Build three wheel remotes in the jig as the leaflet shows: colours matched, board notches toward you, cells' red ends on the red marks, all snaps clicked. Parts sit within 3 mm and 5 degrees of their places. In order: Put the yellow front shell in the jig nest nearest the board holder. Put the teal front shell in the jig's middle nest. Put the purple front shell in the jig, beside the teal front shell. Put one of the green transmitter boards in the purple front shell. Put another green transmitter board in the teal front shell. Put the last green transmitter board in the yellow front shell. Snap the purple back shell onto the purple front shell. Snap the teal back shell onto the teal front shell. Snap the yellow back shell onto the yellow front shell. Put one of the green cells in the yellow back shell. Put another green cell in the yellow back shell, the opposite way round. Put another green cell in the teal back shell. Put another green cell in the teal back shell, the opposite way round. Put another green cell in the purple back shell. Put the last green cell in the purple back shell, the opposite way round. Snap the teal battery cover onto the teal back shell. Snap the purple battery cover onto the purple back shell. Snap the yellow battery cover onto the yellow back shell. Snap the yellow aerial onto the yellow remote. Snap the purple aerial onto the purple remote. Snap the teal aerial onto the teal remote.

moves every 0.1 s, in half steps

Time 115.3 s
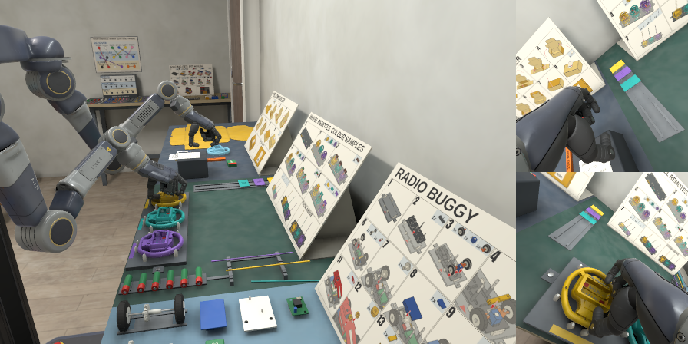C520 R430611501505600508598493516029t516516607i516576607m506546563r490543555l478542551e381595423 L452587558500600500401500485024t516480606i516426607m506456574r490460566l478461560e373589539

R499486498
R497474497m500499501r500499502l500499501
R497468497500502500500m500499505r500498504l500499503
R499468498t500501499m500500506r500496505l501498506
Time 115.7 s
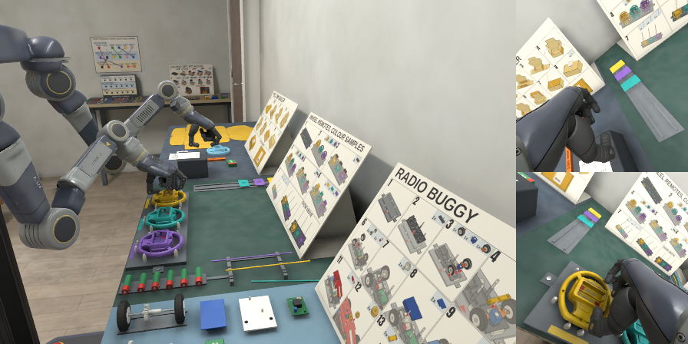C520 R430606500505600508599493516029t517516607i516576607m506544566r490542558l478540553e382594425 L452587558500600500401500485024t516480606i516426607m506456574r490460566l478461560e373589539

R499478498m500500506r500498506
Rm500499505r500500504
Rm500499504r500501503l500500502
Rm500499503r500500502l500500502
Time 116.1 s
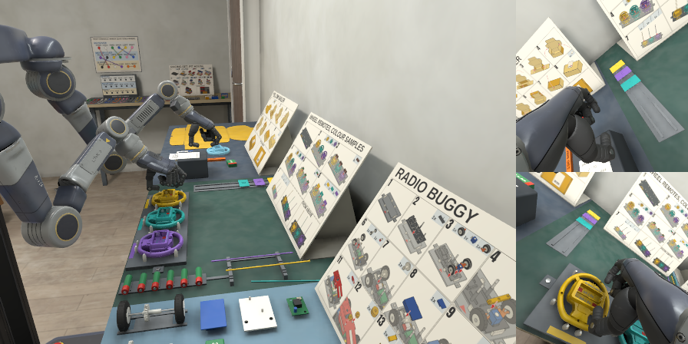C520 R430604500505600508599493516028t517518606i516576607m506544572r490540563l479539557e383594426 L452588558500600500401500485024t516480606i516426607m506456574r490460566l478461560e373589539

Ri500500501r500500502
Rt500498504i499503506
Rt503491512i498512514
Rt500481516i499522515
Rt497476512i500524509r500500501l500500501
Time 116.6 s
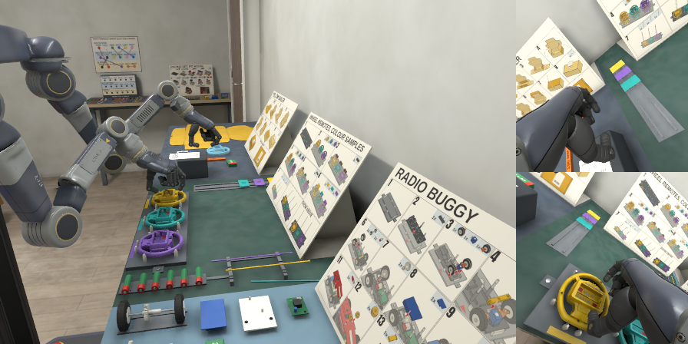C520 R430604500505600507599493516044t518508619i514591622m506543574r490540565l478539559e383594426 L452588558500600500401500485024t516480606i516426607m506456574r490460566l478461560e373589539

Rt498481505i501514502
Rt499490500i501506500
Rt499496499
Rt499498499
